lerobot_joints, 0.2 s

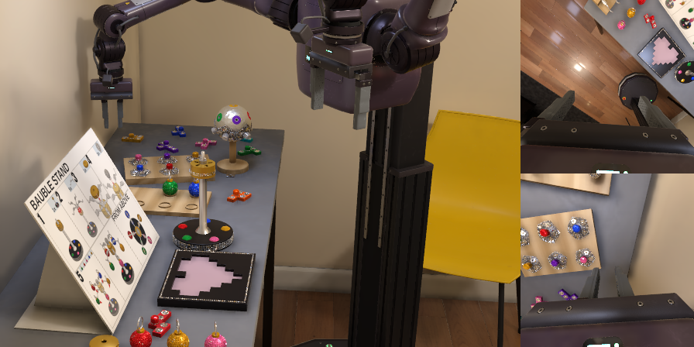R joints 115 75 -134 80 -72 10 -153, 435 -541 138, 0 1 -100, 92 -39 -1, 26. L joints -11 143 6 85 -84 52 97, 434 462 456, 0 0 -100, 0 -100 0, 110. Torso joints 780. Base. Camera 1279 1577 899, -49 -79 -37, -85 52 2
{"right_j1.pos": 115.4, "right_j2.pos": 75.1, "right_j3.pos": -134.3, "right_j4.pos": 79.6, "right_j5.pos": -71.7, "right_j6.pos": 10.1, "right_j7.pos": -153.4, "right_grip.pos": 23, "left_j1.pos": -10.9, "left_j2.pos": 143.1, "left_j3.pos": 6.3, "left_j4.pos": 85.4, "left_j5.pos": -84.1, "left_j6.pos": 52.5, "left_j7.pos": 97.0, "left_grip.pos": 100, "t1.pos": 779.8, "forward.pos": 0.0, "left.pos": 0.0, "turn_left.pos": 0.0}

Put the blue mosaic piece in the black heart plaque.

{"right_j1.pos": 110.6, "right_j2.pos": 83.2, "right_j3.pos": -128.0, "right_j4.pos": 77.6, "right_j5.pos": -73.0, "right_j6.pos": 6.1, "right_j7.pos": -151.0, "right_grip.pos": 23, "left_j1.pos": -10.9, "left_j2.pos": 143.1, "left_j3.pos": 6.3, "left_j4.pos": 85.5, "left_j5.pos": -84.1, "left_j6.pos": 52.4, "left_j7.pos": 97.0, "left_grip.pos": 100, "t1.pos": 779.9, "forward.pos": 0.0, "left.pos": 0.0, "turn_left.pos": 0.0}
